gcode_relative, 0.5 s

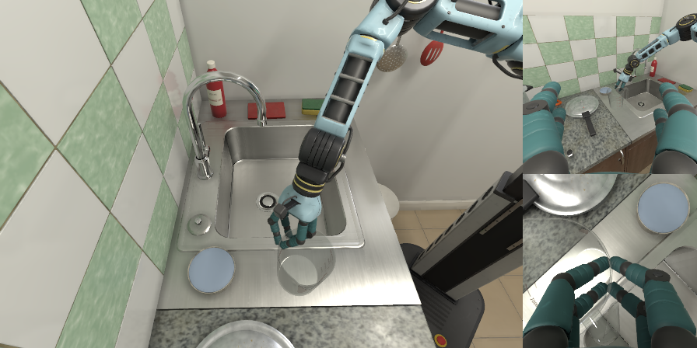R 551 -424 1031, 42 5 -91, 5 -100 -3, 0, tips 18 -6 130, 19 7 130, -19 4 130, -19 -10 130. L 438 108 1332, 30 -95 -10, -95 -30 -5, 112, tips 19 66 131, 19 -66 131, -19 -66 131, -19 66 131. Camera 778 -264 1582, -45 -46 -77, -70 72 -2

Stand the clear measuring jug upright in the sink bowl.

T1 G91 G1 X-64.3 Y-39.8 Z29.1 A4.5 B-0.6 C-10.9 S0.0
T1 M100 (thumb) -0.3 6.0 -4.4
T1 M100 (index) 0.0 -8.9 -9.6
T1 M100 (middle) 0.0 -8.8 -9.2
T1 M100 (ring) 0.0 9.0 -9.3
T2 G91 G1 X-0.4 Y-0.3 Z0.1
